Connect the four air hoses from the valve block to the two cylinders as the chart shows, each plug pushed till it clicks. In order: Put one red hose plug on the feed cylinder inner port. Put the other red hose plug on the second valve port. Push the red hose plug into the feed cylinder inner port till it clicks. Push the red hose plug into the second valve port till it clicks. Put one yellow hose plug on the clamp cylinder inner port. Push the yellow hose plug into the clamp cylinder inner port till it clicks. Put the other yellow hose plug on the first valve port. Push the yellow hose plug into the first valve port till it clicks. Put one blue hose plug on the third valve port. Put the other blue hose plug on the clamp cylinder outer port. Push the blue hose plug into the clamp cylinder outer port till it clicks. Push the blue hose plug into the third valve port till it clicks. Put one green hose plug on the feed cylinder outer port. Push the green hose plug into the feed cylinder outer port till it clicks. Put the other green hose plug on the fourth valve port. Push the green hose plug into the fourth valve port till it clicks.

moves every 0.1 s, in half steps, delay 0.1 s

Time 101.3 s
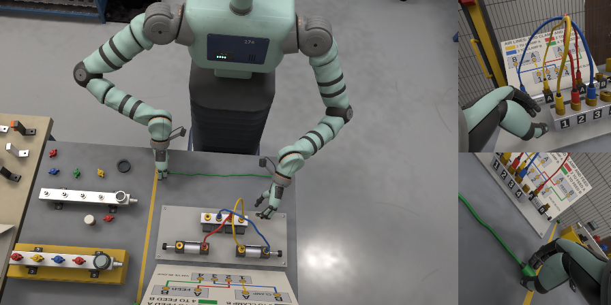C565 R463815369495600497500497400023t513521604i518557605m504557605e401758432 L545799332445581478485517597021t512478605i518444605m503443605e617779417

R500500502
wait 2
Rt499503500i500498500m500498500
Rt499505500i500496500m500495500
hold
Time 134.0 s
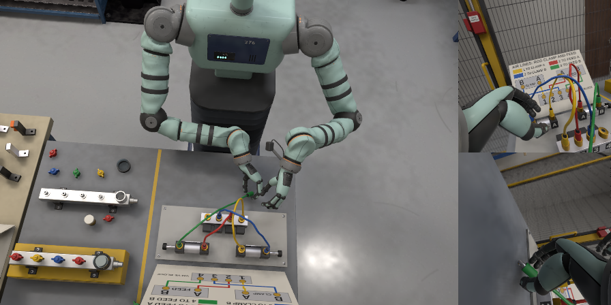C565 R540813351488581442573467440022t513522604i517557605m503556605e455774402 L546768331445581478485516597021t512478605i518444605m503443605e619769405

Rt500503500i500496500m500495500
Rt499503500i500496500m500495500
Ri500496500m500495500
Rt500503500i500496500m500495500
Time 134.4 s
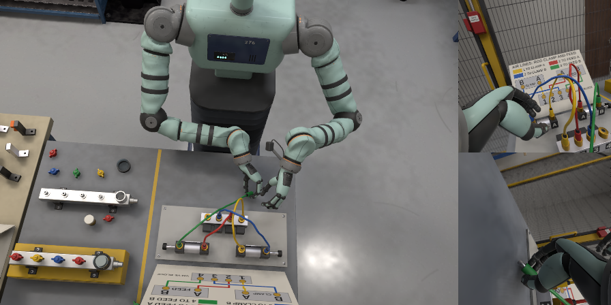C565 R540813351488581442573467440015t513525604i517552605m503551605e455774402 L546768331445581478485516597021t512478605i518444605m503443605e619769405

Rt500499500i500496500m500499500
Ri500495500
Rt500504499i500498499m500498499
Rt501513497i500494498m500495498
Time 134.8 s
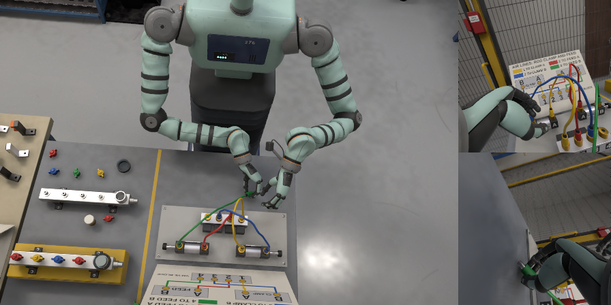C565 R540813351488581442573467440014t513523604i518549606m503550605e455774402 L546768331445581478485516597021t512478605i518444605m503443605e619769405

Rt502521493i500490495m500493497
Rt502522492i499488495m500492497
hold
Ri499488495
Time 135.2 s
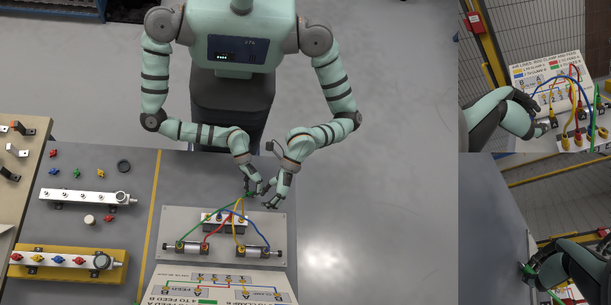C565 R540813351488581442573467440010t513526604i517549605m503549605e455774402 L546768331445581478485516597021t512478605i518444605m503443605e619769405

Rm501492496
hold
hold
hold
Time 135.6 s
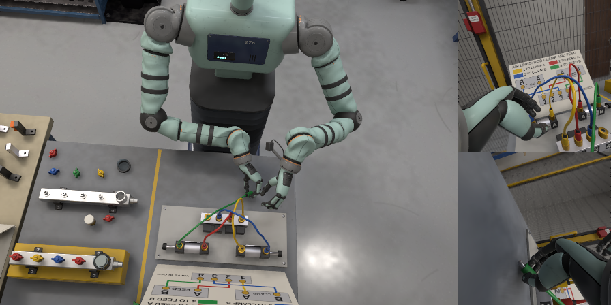C565 R540813351488581442573467440010t513526604i518549605m503549605e455774402 L546768331445581478485516597021t512478605i518444605m503443605e619769405

hold
R498474502496498504500e497488488
R496448502489494507500
R486438497485490513500
R476436492479488519500
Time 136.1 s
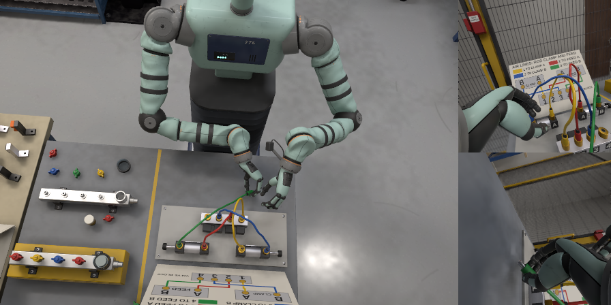C565 R540806350487577438576467444010t513526604i518549605m503549605e453771399 L546768331445581478485516597021t512478605i518444605m503443605e619769405

R465448485474486522500
R455464481474484522500e456456475
R449476478474484522500e451454478
R447484478474484522500e451456486
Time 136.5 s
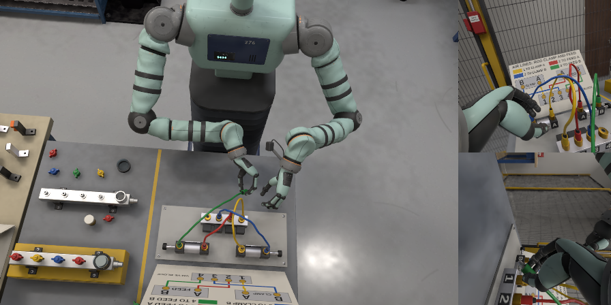C565 R531796346484561423587471459010t513526604i518549605m503549605e443762394 L546768331445581478485516597021t512478605i518444605m503443605e619770405

R447486478474484522500e453458491
R446486476474486522500e454458493
R446486476476486522500
R446486476476484522500
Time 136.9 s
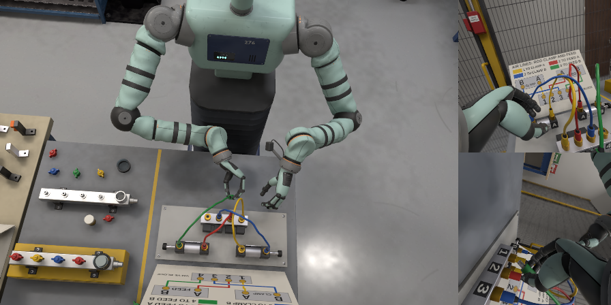C565 R520792340485542410595480475010t513526604i518549605m503549605e433753392 L545768331445581478485516597021t512478605i518444605m503443605e620770405

R446486476474484522500
R448488474474484520500
R450494472477486518500e474468502
R456504471479488519500
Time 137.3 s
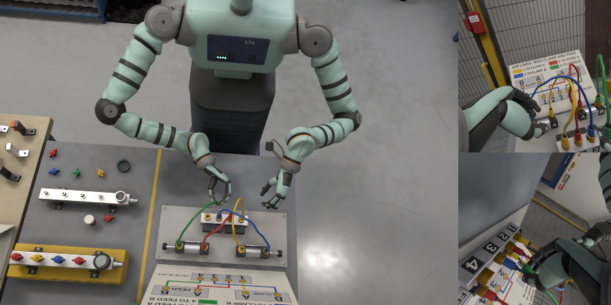C565 R508790334492522403599493490010t513526604i518549605m503549605e425745393 L545768331445581478485516597021t512478605i518444605m503443605e620769405

R470518472487492513500
R486528477494496506500
R495518488
hold
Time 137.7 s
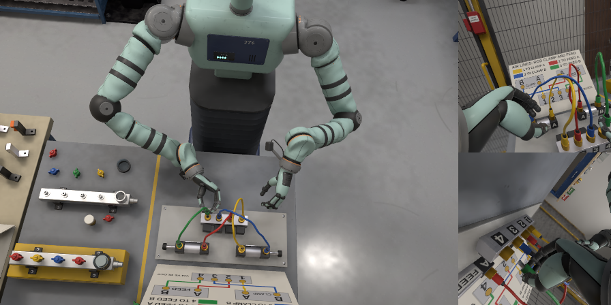C565 R503794327496512401600500496010t513526604i518549605m503549605e425746393 L545768331445581478484516597021t512478605i518444605m503443605e619769405

hold
hold
R502500500498500504500
R502502500493500508500
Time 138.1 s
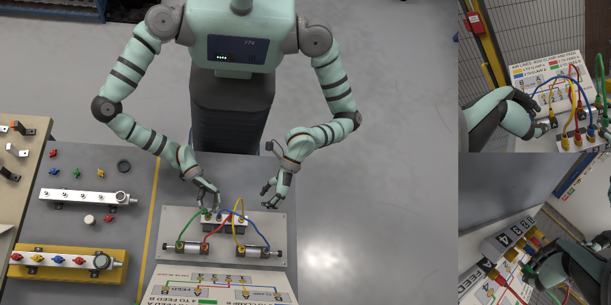C565 R503794327495511401600501496010t513526604i518549605m503549605e425746393 L545768332445581478485517597021t512478605i518444605m503443605e620769405

R502506500493500508500
R502510502
R502510502
R500508502
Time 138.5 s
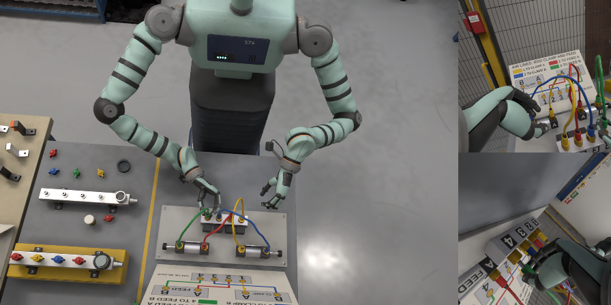C565 R504797327495508400600504496010t513526604i518549605m503549605e426748393 L545768331445581478485516597021t512478605i518444605m503443605e619769405

hold
hold
R500500502
hold
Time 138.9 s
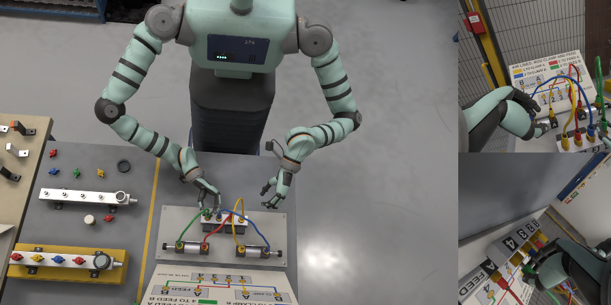C565 R504797327495508400600504495010t513527604i518549605m503549605e426748393 L545768332445581478485517597021t512478605i518444605m503443605e619769405

hold
hold
R498502502
R498506500
R498508500
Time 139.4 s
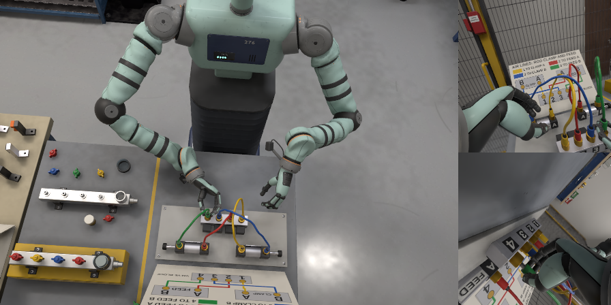C565 R504798327495508400600504496010t512527604i518549605m503549605e427749394 L545768332445581478485517597021t512478605i518444605m503443605e619769405

R498508502m501490496
R498506502
hold
hold
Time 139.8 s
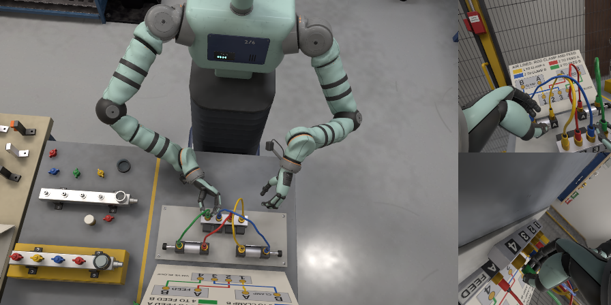C565 R504799327495508400600504496010t512527604i518549605m504549606e427749394 L546768332445581478484517597021t512478605i518444605m503443605e619769405

Rt503519493m500491495
R498498502t501509497i500494498m500495498
R498496502t500499500i500501500m500500501
R498494500m500501500
R498492502t500499500i500502500m500502500
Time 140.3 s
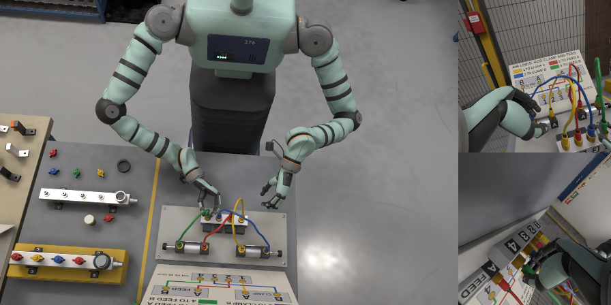C565 R504798327495508400600504496012t512525604i518550605m504550606e427749394 L545768331445581478485516597021t512478605i518444605m503443605e619769405

R498484502508500495500t500498500i500502500m500502499e496482494
R498476502517500487500t500497500i500503500m500503500
R498474502519500485500
R498472502521500485500t500499500
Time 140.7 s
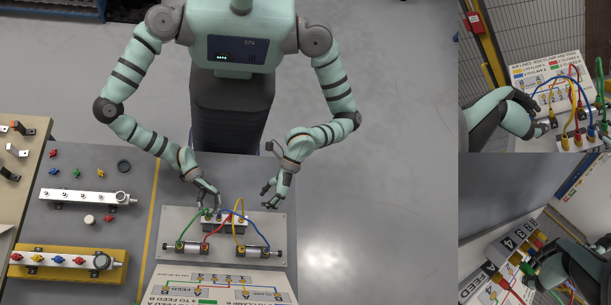C565 R503796327496517402600498495017t512523604i518553605m504553606e424745393 L545768331445581478485516597021t512478605i518444605m503443605e619769405

R498472502521500485500m500503500
R498476502519500485500t500501500
R498484500511500491500i500501500
Rm500501499
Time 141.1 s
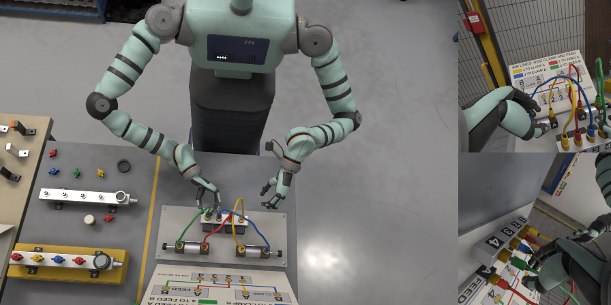C565 R503791327498532405599489495020t512523604i518554605m504556606e422740393 L545768331445581478485516597021t512478605i518444605m503443605e620769405

Rt501500500
hold
Rt501502500i500498500m500497500
R502498504t500504500i500496500m500496500
R504500506i500496500m500496500
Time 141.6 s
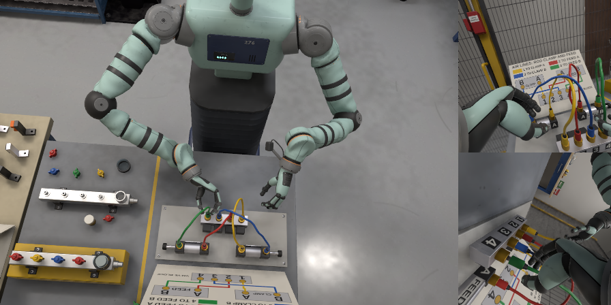C565 R503791327499532405599488495017t513524604i518554605m504554605e422740393 L545768331445581478485516597021t512478605i518444605m503443605e620769405

Rt500503500i500496500m500495500
Rt500503500i500495500m500495500
Rt500503500m500495500
Rt500503500i500495500m500495500
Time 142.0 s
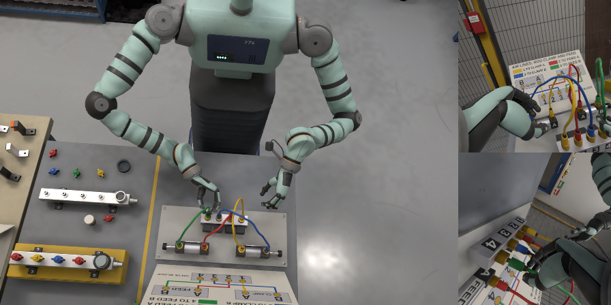C565 R503791328499532405599488495008t513528604i518548605m504549605e422740393 L545768331445581478485516597021t512478605i518444605m503443605e620769405

Rt500503500i500495500m500495500
R498496502t500503500i500495500m500495500
R496498500t500504500i500498500m500494500
R498502500t500506500i500500499m500494500
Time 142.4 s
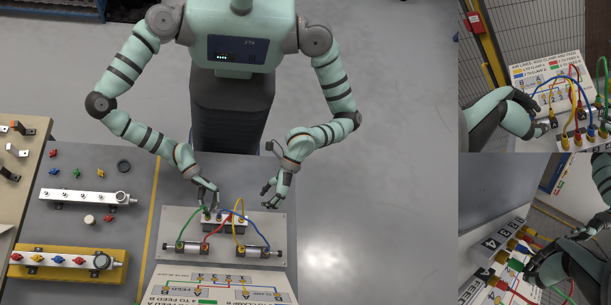C565 R503791327499532405599488495004t513528605i518545606m504545606e422740393 L545768331445581478485517597021t512478605i518444605m503443605e620769405

R498506500m500493499
R498510500t500507498i499495499m500496498
R500514502502500500500t502513496i499490498m500493496
R500518502t503519493i498485496m501491495
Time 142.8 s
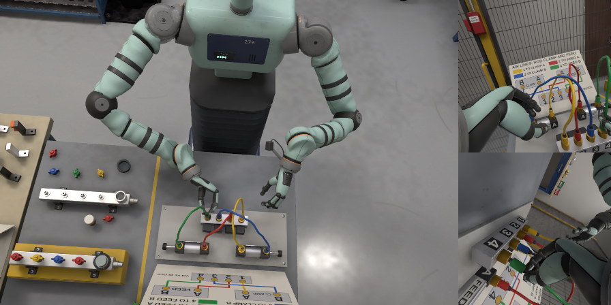C565 R503792327498531405599488495003t510529605i518545606m503545607e422742393 L545768332445581478485517597021t512478605i518444605m503443605e619769405

R498520500t504518493i499487495e506508498
R498524500t504513496i500491497m501493497e506508498
Rt504511497i502492497
hold
